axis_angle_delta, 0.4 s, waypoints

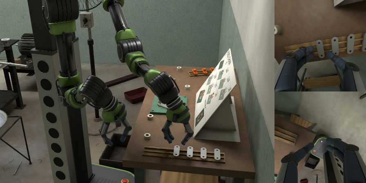R 360 -386 97, 0 0 -100, -77 -64 0, 33, tips 0 -26 145, 12 24 146, -12 24 146. L 568 -271 66, 0 0 -100, 99 -10 0, 33, tips 0 26 145, 12 -25 147, -12 -25 147. Base. Camera 825 -1350 820, -32 84 -44, 94 35 -3

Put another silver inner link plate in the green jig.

right position: 0.0 0.0 0.0; gripper: 3.2; thumb: 0.0 0.1 0.0; index: 0.0 0.0 0.0; middle: 0.0 0.0 0.0
left position: -0.2 -0.3 -3.8; rotation: -0.21 -0.29 -0.93 1.2; gripper: 3.3; thumb: 0.0 0.0 0.0; index: 0.0 0.1 0.0; middle: 0.0 0.0 0.0
